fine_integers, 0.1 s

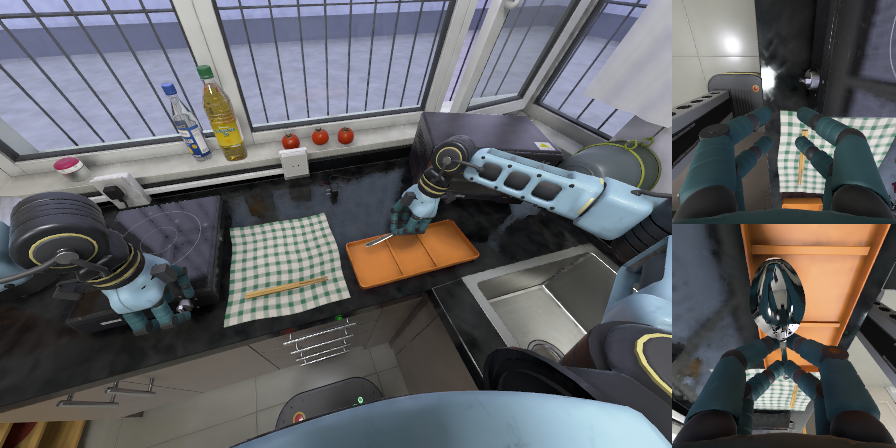R 441 -274 91, 0 27 -96, -100 -5 -1, 0, tips 19 -5 130, 19 4 130, -19 5 131, -19 -6 131. L 343 231 140, 0 0 -100, 100 0 0, 26, tips 19 21 131, 19 -21 131, -19 -21 131, -19 21 131. Base. Head -14 50. Camera 128 -19 551, 62 -16 -77, -24 -97 0
44135,-27369,9071,-21217,20228,2788,0,1863,-456,12993,1857,419,13018,-1857,502,13064,-1857,-561,13055,34269,23057,13962,-22164,-22220,-6,2572,1857,2095,13101,1857,-2098,13099,-1857,-2098,13099,-1857,2106,13109,0,0,0,-2451,8723

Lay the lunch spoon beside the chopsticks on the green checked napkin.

43875,-21413,9415,-21093,20238,2852,0,1863,244,12693,1857,-781,12418,-1857,-798,12464,-1857,639,12455,34259,23062,13959,-22175,-22231,12,2591,1857,2101,13097,1857,-2069,13087,-1857,-2069,13086,-1857,2077,13083,-6,-3,-3,-2474,8726
